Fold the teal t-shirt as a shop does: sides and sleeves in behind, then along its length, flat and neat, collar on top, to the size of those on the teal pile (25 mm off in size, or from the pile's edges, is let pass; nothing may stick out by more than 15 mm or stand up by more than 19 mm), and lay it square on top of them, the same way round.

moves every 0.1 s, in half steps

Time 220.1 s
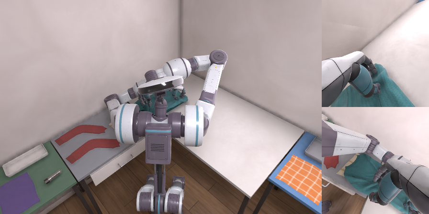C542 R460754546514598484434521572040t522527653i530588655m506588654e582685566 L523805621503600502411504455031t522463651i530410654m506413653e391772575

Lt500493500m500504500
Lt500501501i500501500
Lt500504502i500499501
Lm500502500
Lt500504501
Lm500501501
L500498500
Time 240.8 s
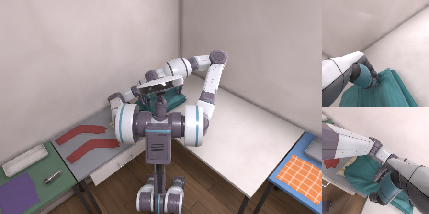C542 R460754546514598484434521572040t522527653i530588655m506588654e582685566 L525804637503600503426504433000t516451654i529440654m506434656e398771578

Lt506511499i502479502m500485499
Lt506518500i500477501m500482499
L500502500t505525501i500475500m500481500
Lt502520500i500485499m500490500
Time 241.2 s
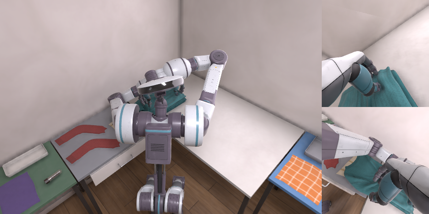C542 R460754547514598484434521572040t522527653i530588655m506588654e582685566 L525805636503600503426504433036t522469653i530413655m506413654e398771578

Lt501515498i500495499m500495500
Li500501500
Lt500505499m499500500
Lt499495501i500499500m500501500
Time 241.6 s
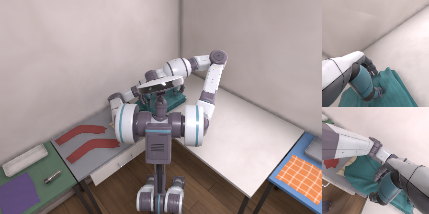C542 R460754547514598484434521572040t522527653i530588655m506588654e582685566 L525805636503600503426504433048t523480652i530411654m506411654e398771578

Lt500485500i500504499m500503499
Lt500477498i500509498m500505499
L500496500t501478496i500511498m500506499
L500488500t500488498m500505499
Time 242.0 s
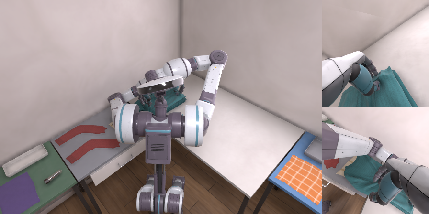C542 R460754547514598484434521572040t522527653i530588655m506588654e582685566 L525804636503600503426504433017t523456650i530421652m506417653e398771578

L498476500t500498500i500502500
L496466499t499505502i500499501m500502501
L494458500498500501500t499506502i500498501
L488452499t499514503i500492502m500495502e493468511
